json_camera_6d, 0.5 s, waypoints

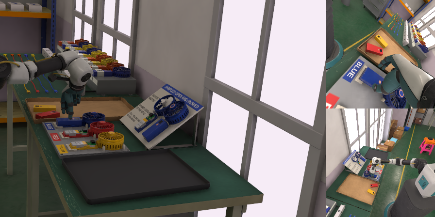R -377 19 1897, -8 96 28, -43 -29 86, 55, tips 15 12 124, 23 82 126, 7 82 125, -10 39 64, -22 39 59. Base. Camera 645, 9 -96 -28
{"arm": {"position": [-0.377, 0.019, 1.897], "rotation": [-0.901, 0.048, -0.432, -0.426, -0.289, 0.857], "gripper": 0.055, "thumb": [0.015, 0.012, 0.124], "index": [0.023, 0.082, 0.126], "middle": [0.007, 0.082, 0.125], "ring": [-0.010, 0.039, 0.064], "little": [-0.022, 0.039, 0.059]}, "base": [0.000, 0.000, 0.000]}

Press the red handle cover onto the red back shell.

{"arm": {"position": [-0.476, -0.007, 1.987], "rotation": [-0.646, 0.162, -0.746, -0.758, -0.248, 0.603], "gripper": 0.056, "thumb": [0.015, 0.011, 0.124], "index": [0.023, 0.082, 0.126], "middle": [0.007, 0.081, 0.125], "ring": [-0.010, 0.040, 0.066], "little": [-0.021, 0.039, 0.060]}, "base": [0.000, 0.000, 0.000]}
